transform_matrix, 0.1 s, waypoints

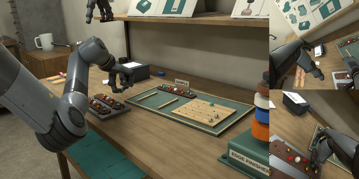R 588 -196 48, 3 -1 -100, 96 -29 3, 1, tips 17 33 108, 25 56 109, 6 45 64, -13 42 57. L 618 -94 323, 0 0 -100, -100 0 0, 96, tips 17 13 122, 29 -106 123, 6 -107 125, -18 -107 121. Camera -114 -773 392, 75 56 -35, 57 -82 -8
right matrix: 0.292 0.956 0.030 0.588 0.957 -0.291 -0.014 -0.196 -0.004 0.032 -0.999 0.048; gripper: 0.001; thumb: 0.017 0.033 0.108; index: 0.025 0.056 0.109; middle: 0.006 0.045 0.064; ring: -0.013 0.042 0.057
left matrix: 0.000 -1.000 -0.001 0.618 -1.000 0.000 0.001 -0.094 -0.001 0.001 -1.000 0.323; gripper: 0.096; thumb: 0.017 0.013 0.122; index: 0.029 -0.106 0.123; middle: 0.006 -0.107 0.125; ring: -0.018 -0.107 0.121

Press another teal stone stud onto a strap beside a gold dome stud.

right matrix: 0.301 0.953 0.040 0.564 0.954 -0.301 -0.017 -0.114 -0.004 0.043 -0.999 0.044; gripper: 0.000; thumb: 0.018 0.038 0.106; index: 0.024 0.050 0.106
left matrix: 0.000 -1.000 0.000 0.619 -1.000 0.000 0.000 -0.094 0.000 0.000 -1.000 0.324
